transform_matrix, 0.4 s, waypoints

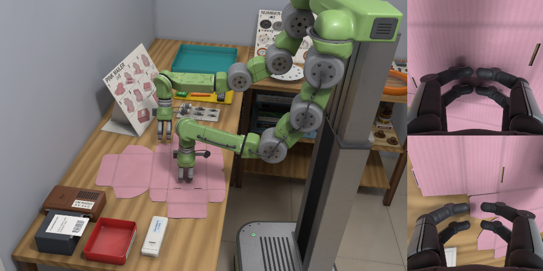R 577 -160 30, 0 28 -96, -1 96 28, 18, tips 18 -17 130, 18 17 130, -18 17 130, -18 -17 130. L 483 46 -1, 3 -16 -99, -1 99 -16, 4, tips 19 9 128, 18 -11 130, -18 -11 131, -18 9 129. Base. Camera 454 1321 1070, -2 -82 -57, -100 1 3
right matrix: -1.000 -0.008 0.004 0.577 -0.007 0.961 0.276 -0.160 -0.006 0.276 -0.961 0.030; gripper: 0.018; thumb: 0.018 -0.017 0.130; index: 0.018 0.017 0.130; middle: -0.018 0.017 0.130; ring: -0.018 -0.017 0.130
left matrix: -1.000 -0.008 0.027 0.483 -0.012 0.988 -0.156 0.046 -0.025 -0.156 -0.987 -0.001; gripper: 0.004; thumb: 0.019 0.009 0.128; index: 0.018 -0.011 0.130; middle: -0.018 -0.011 0.131; ring: -0.018 0.009 0.129
base: 0.000 0.000 0.000

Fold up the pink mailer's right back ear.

right matrix: -1.000 -0.007 0.000 0.582 -0.007 0.961 0.277 -0.161 -0.002 0.277 -0.961 0.028
left matrix: -1.000 -0.002 0.015 0.480 -0.005 0.985 -0.174 0.045 -0.015 -0.174 -0.985 -0.019; gripper: 0.013; thumb: 0.017 0.018 0.138; index: 0.018 -0.011 0.131; middle: -0.018 -0.011 0.130; ring: -0.018 0.016 0.136
